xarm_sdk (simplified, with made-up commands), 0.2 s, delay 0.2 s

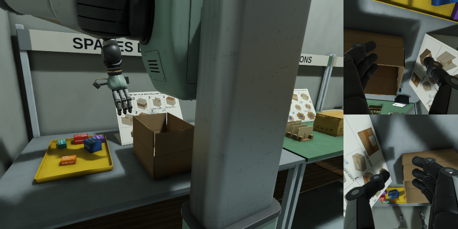R 473 -214 1095, 1 19 -98, -100 1 -1, 40, tips 0 -29 145, 23 28 147, 0 28 147, -23 28 147. L 448 134 1059, 3 -14 -99, 100 9 1, 84, tips 0 52 145, 23 -50 147, 0 -50 147, -23 -50 147. Base. Camera -376 304 1247, 86 -44 -25, -45 -89 3
right.set_servo_cartesian([472.5, -213.8, 1094.8, -179.5, 10.8, -90.6])
right.set_gripper_position(268)
right.move_thumb(0.0, -29.4, 144.8)
right.move_index(23.0, 28.1, 146.9)
right.move_middle(0.0, 28.1, 146.6)
right.move_ring(-23.0, 28.3, 146.8)
left.set_servo_cartesian([447.7, 134.0, 1059.1, 179.2, 8.0, 94.9])
left.set_gripper_position(565)
left.move_thumb(0.0, 51.6, 144.7)
left.move_index(23.0, -49.9, 146.8)
left.move_middle(0.0, -49.9, 146.9)
left.move_ring(-23.0, -50.1, 146.8)
base.move(0.0, 0.0, 0.0)

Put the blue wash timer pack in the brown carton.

right.set_servo_cartesian([472.5, -213.7, 1095.0, -179.5, 10.8, -90.6])
right.set_gripper_position(269)
right.move_thumb(0.0, -29.5, 144.8)
right.move_index(23.0, 28.2, 146.8)
right.move_middle(0.0, 28.2, 146.5)
right.move_ring(-23.0, 28.4, 146.8)
left.set_servo_cartesian([506.8, 188.5, 1023.6, 179.7, 9.8, 109.0])
left.set_gripper_position(569)
left.move_thumb(0.0, 51.9, 144.7)
left.move_index(23.0, -50.3, 146.8)
left.move_middle(0.0, -50.3, 146.9)
left.move_ring(-23.0, -50.9, 146.7)
base.move(0.1, 0.1, 0.0)
